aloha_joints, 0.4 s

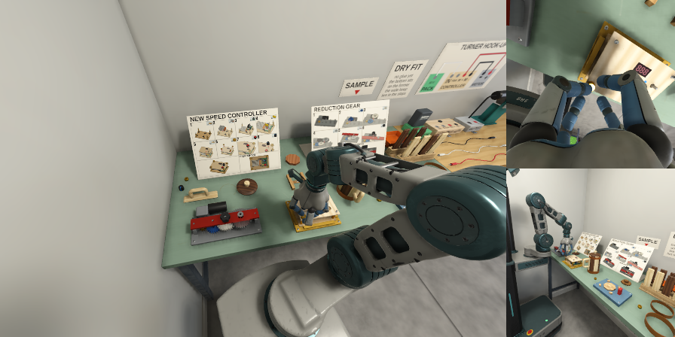R joints 84 -82 -17 144 0 53 116, 284 -176 93, 0 0 -100, -48 -88 0, 21, tips 0 -10 153, 28 0 157, 0 30 157, -28 0 157. Torso joints 575. Base. Camera 15 133 699, 65 -26 -71, -37 -93 0
[1.471, -1.424, -0.296, 2.513, 0.004, 0.925, 2.025, 0.13, 0.000, -0.010, 0.153, 0.028, 0.000, 0.157, 0.000, 0.030, 0.157, -0.028, 0.000, 0.157, 0.575, 0.000, 0.000, 0.000]

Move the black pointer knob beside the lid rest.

[1.471, -1.424, -0.296, 2.513, 0.004, 0.925, 2.025, 0.00, 0.000, 0.022, 0.127, 0.028, 0.000, 0.157, 0.000, 0.031, 0.157, -0.027, 0.000, 0.157, 0.575, 0.000, 0.000, 0.000]
